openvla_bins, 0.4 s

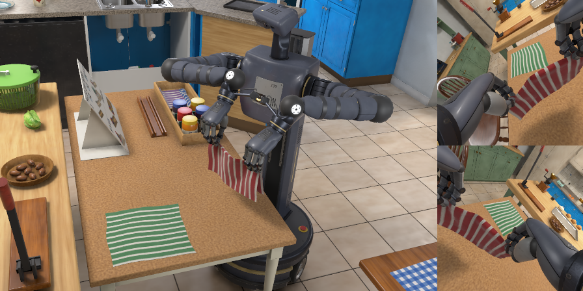R -6 -14 1585, -1 88 47, -69 34 -64, 0, tips 15 43 122, 21 55 125, 4 54 124, -12 51 122, -27 52 109. L 112 62 1478, -10 82 57, 80 -27 53, 0, tips 16 -46 121, 21 -58 125, 4 -57 124, -12 -54 121, -27 -57 109. Base. Camera 1035, 5 -85 -52

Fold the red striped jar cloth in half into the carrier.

122 103 126 129 107 115 0 128 128 128 128 128 128 128 128 128 128 128 128 128 128 128 135 98 136 128 106 115 0 128 128 128 128 128 128 128 128 128 128 128 128 128 128 128 128 128 128
